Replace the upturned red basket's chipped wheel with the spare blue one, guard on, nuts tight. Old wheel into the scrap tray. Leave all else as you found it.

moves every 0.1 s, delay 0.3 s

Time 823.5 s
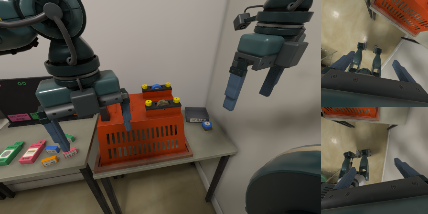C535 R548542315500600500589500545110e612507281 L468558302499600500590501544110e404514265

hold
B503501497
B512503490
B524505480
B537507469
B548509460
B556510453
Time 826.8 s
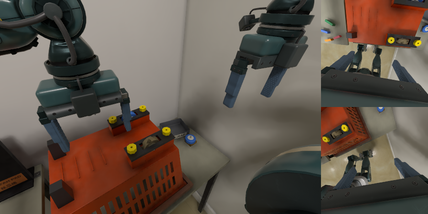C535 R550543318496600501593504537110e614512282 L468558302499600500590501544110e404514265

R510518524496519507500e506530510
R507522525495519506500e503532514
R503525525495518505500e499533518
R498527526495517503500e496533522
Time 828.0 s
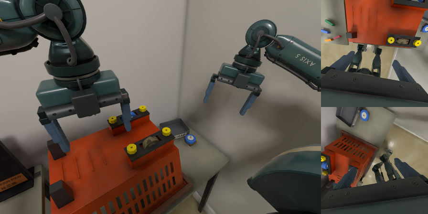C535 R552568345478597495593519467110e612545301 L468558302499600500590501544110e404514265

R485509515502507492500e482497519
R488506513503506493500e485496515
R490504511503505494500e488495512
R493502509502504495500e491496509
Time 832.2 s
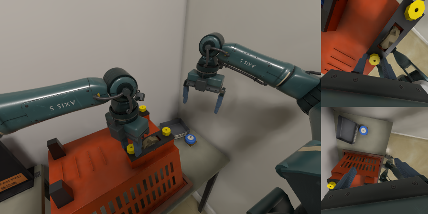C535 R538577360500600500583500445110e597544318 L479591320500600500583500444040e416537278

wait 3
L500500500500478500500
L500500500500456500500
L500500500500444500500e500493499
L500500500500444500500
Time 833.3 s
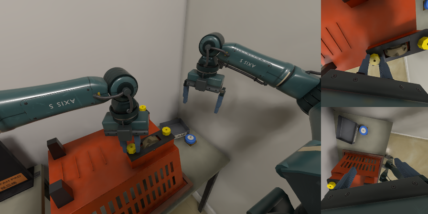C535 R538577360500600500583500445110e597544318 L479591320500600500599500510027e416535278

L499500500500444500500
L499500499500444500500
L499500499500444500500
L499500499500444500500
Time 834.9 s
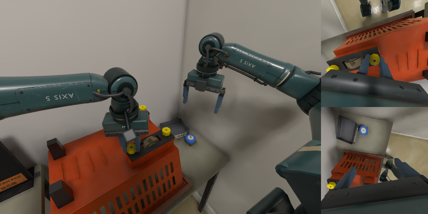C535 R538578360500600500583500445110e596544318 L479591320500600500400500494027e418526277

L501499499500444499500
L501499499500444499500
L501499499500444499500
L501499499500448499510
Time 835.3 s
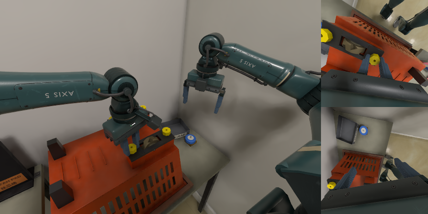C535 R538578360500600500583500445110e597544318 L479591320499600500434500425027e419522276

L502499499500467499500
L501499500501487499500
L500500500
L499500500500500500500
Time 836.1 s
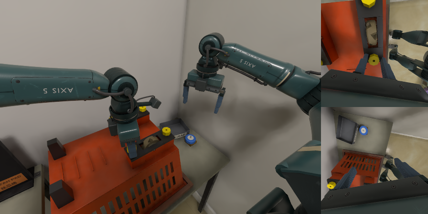C535 R538578360500600500583500445110e597544318 L479591320500600501528500404037e420518275

L500500500500545500500
L499501501500556500500
L500501501500556500500
L500500500501556500500
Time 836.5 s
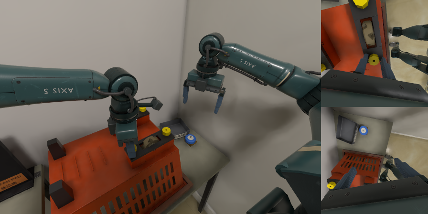C535 R538578360500600500583500445110e597544318 L479591320500600500517500401037e420518275

L500500500501556500500
L499500499500557500500
L500500500500557500500
L500500500500557500500
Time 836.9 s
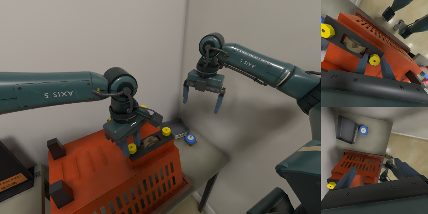C535 R538578360500600500583500445110e597544318 L479591320501600500433501425037e418523276

L500501500501556500500
L500500500501557500500
L500500500500557500500
L500500500500556500500
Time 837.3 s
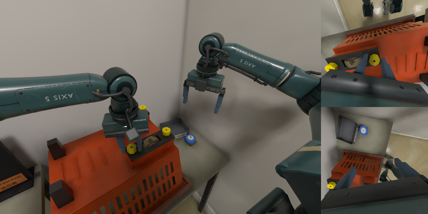C535 R538578360500600500583500445110e597544318 L479591320500600500400500497037e417527277

L500501500500556500500
L499501500501557500500e499502500
L500500500501557500500
L500499500500556500500
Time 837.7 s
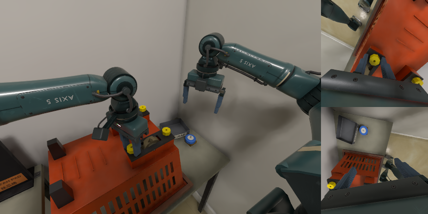C535 R538578360500600500583500445110e597544318 L479591320500600499429501570037e417530277

L500500500500556500500
L499500500500557500500
L500501500500557500500
L500500500500557500500
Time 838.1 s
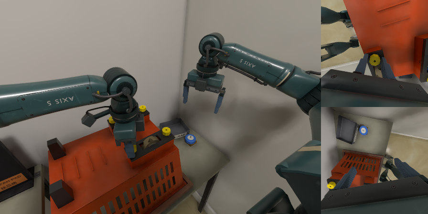C535 R538577360500600500583500445110e597544318 L479591320500600499502501600037e416532277

L500500500501556500500
L500500500501556500500
L500500500500557500500
L500500500500557500500
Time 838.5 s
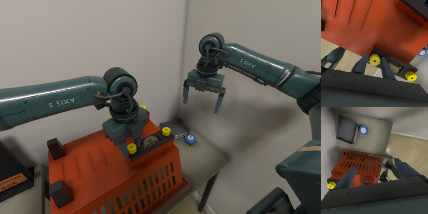C535 R538577360500600500583500445110e597544318 L479591320500600500574500568037e416534278

L500500500500557500500
L499501500501557501500
L500501500501553500500
L500500500500534500500
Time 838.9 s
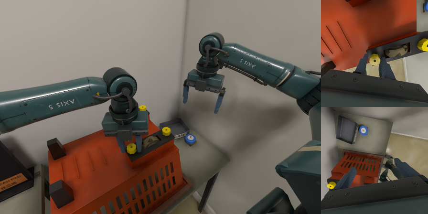C535 R538577360500600500583500445110e597544318 L479591320500600500600500493037e416536278

hold
hold
L500500500500500500487
hold
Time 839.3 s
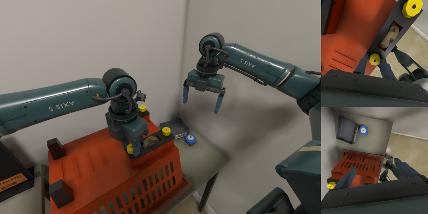C535 R538577360500600500583500445110e597544318 L479591320500600500578500438037e416537278

hold
hold
L500500501500496500500
L500500501500477500500
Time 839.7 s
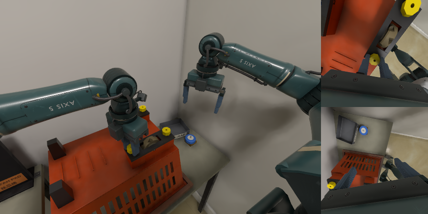C535 R538577360500600500583500445110e597544318 L479591320500600500578500437027e416537278

L500500501500457500500
L499500501500446500500
L499500501500443500500
L499500501500442500500e500492499
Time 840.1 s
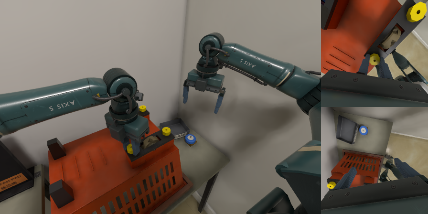C535 R538577360500600500583500445110e597544318 L479591320500600500589500455027e416537278

L499500501500443500500
L498500501499442500500
L498500501499443500500
L498500501500443500500
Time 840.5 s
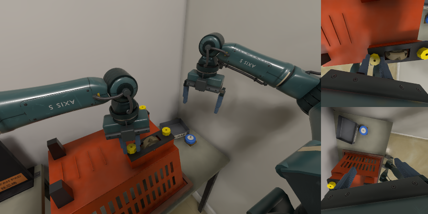C535 R538577360500600500583500445110e596544318 L479591320500600500598500522027e416536278

L498500500500442500500
L498500500500442500500
L498500500500442500500
L498500500499443500500
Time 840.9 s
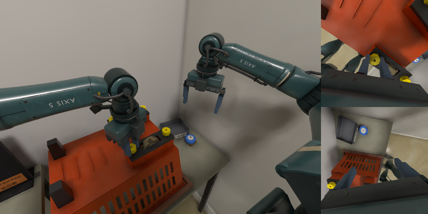C535 R538578360500600500583500445110e596544318 L479591320500600500542500591027e416534278

L498500499499443500500
L498500499499443500500
L498500499499443500500
L498500499499443500500
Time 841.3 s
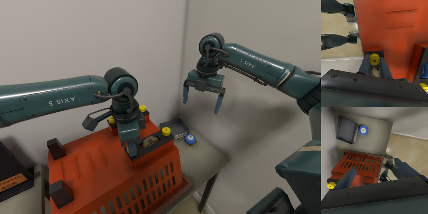C535 R538578360500600500583500445110e596544318 L479591320500600500463500593027e417532278

L498500498499442500500
L499500498499443499500e501489498
L499500498499443499500
L499499498499443499500
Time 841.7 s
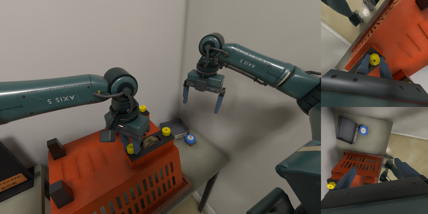C535 R538578360500600500583500445110e596544318 L479591321500600500407500538027e417530277

R500499500 L500499498499442499500
L500499498499443499500
L500499498500443499500
L500499499500443499500
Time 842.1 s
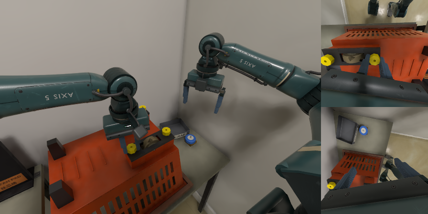C535 R538578360500600500583500445110e596544318 L479591321500600500409500458027e418525276

L501499499500443499500
L501499499500443499500
L501499499500447499510
L501499500500466499500
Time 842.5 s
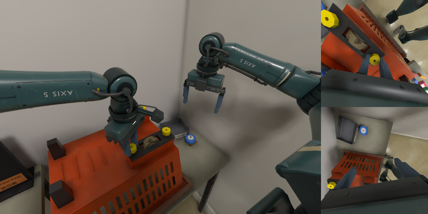C535 R538577360500600500583500445110e597544318 L478591320500600500468500405027e419522276

L500499500500486499500
hold
L500500500500500500500
hold
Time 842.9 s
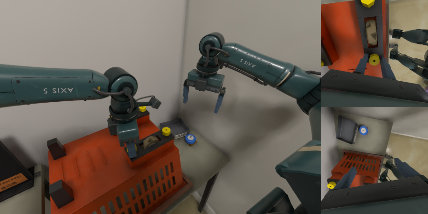C535 R538577360500600500583500445110e596544318 L479591320500600500527500404037e420518275

hold
hold
L499501500500523500500
L500501500500545500500
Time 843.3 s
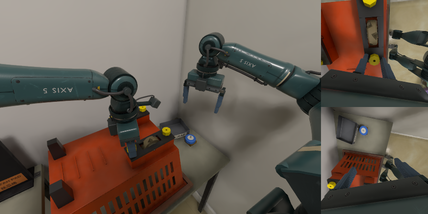C535 R538577360500600500583500445110e597544318 L479591320500600500528500404037e420518275

L500500500500556500500
L500500500500556500500
L499500500500556500500
L500500500501557500500
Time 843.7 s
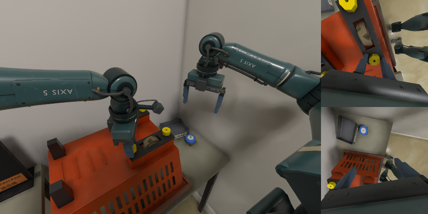C535 R538577360500600500583500445110e597544318 L479591320500600500488500401037e419520275

L500500500501557500500
L500501500501557500500
L500500500500556500500
L500500500500557501500
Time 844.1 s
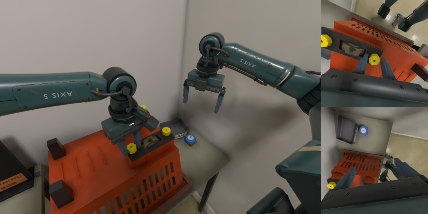C535 R538577360500600500583500445110e597544318 L479591320501600500420501440037e418524276

L500500500500557500500
L500501500500557500500
L499500500501556500500
L500500499501557500500
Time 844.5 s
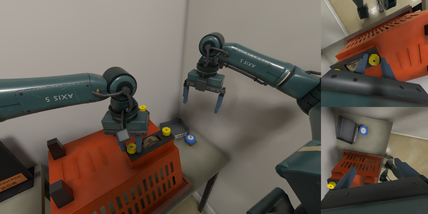C535 R538577360500600500583500445110e597544318 L479591320500600500400500507037e417528277

L500500500500557500500
L500500500500556500500
L500500500500557500500
L500501500500557500500
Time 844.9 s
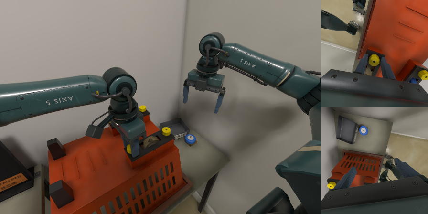C535 R538577360500600500583500445110e597544318 L479591320500600500444500583037e416531277

L500500500500557500500
L500500500500556500500e500501500
L499500500500556500500
L500500500501556500500
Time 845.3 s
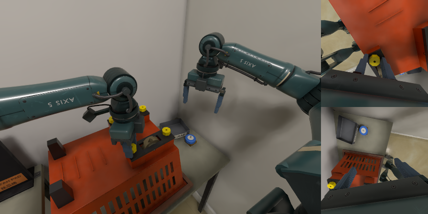C535 R538577360500600500583500445110e597544318 L479591320500600499522501598037e416533278

L500500500501556500500
L500500500500557500500
L500500500500557500500
L500500500500556500500
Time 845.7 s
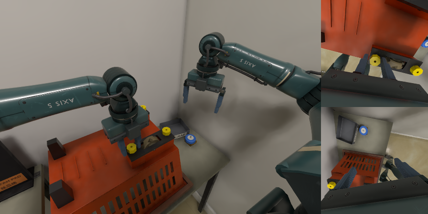C535 R538577360500600500583500445110e597544318 L479591320500600500585500552037e416534278

L500501500500557500500
L500501500500553500500
L500500500500534500500
L500499500500513500500
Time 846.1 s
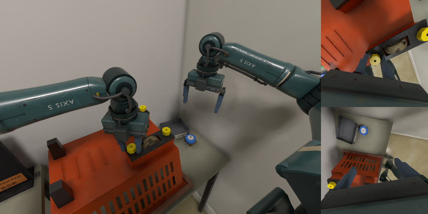C535 R538577360500600500583500445110e597544318 L478591320500600500597500474037e416536278

hold
L500500500500500500487
hold
hold
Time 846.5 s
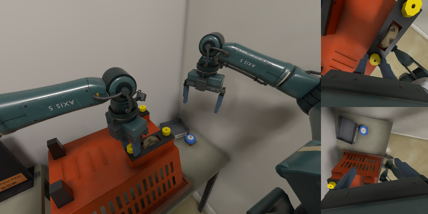C535 R538577360500600500583500445110e597544318 L478591320500600500578500438037e416537278

hold
L499500501501496501500
L499500501501477501500
L499500501500457500500
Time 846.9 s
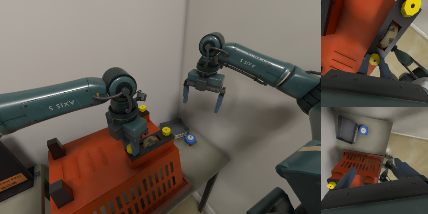C535 R538577360500600500583500445110e596544318 L479591320500600500578500438027e416537278

L499500501500446500500
L499500501500443500500
L499500501500442500500
L498500501500443500500e500492499
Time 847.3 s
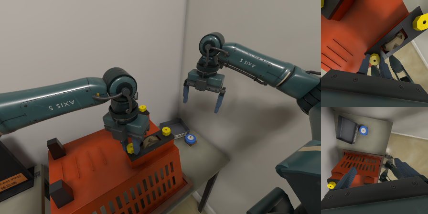C535 R538577360500600500583500445110e596544318 L479591320500600500596500473027e416537278

L498500501500443500500
L498500501500442500500
L497500501499442500500
L497500501499443500500
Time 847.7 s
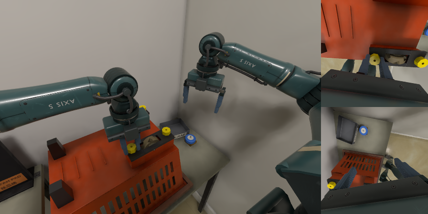C535 R538577360500600500583500445110e596544318 L479591320500600500587500550027e416535278

L497500500500443500500
L497500500500442500500
L497500500500442500500
L497500500499443500500
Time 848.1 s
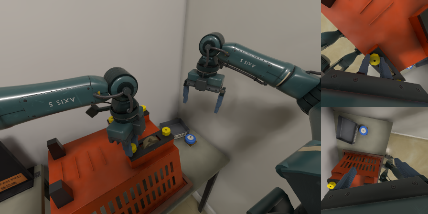C535 R538577360500600500583500445110e596544318 L479591320500600500523500597027e416533278

L497500499499443500500
L497500499499443500500
L497500499499442500500
L498500498499443500500
